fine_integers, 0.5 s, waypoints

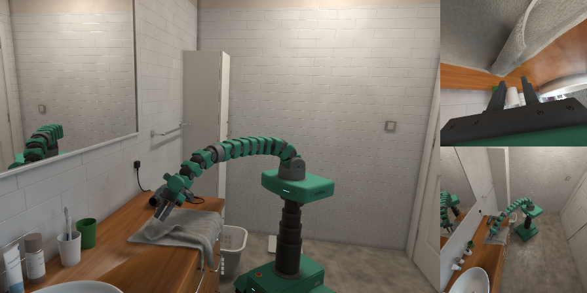R 929 106 270, 66 14 -74, -18 98 2, 32. Camera 1345 1153 799, -55 -81 -20, -83 55 3
92861,10613,27029,-2040,24009,1097,3223

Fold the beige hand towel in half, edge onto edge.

96555,10538,23187,-2749,23384,1379,3223
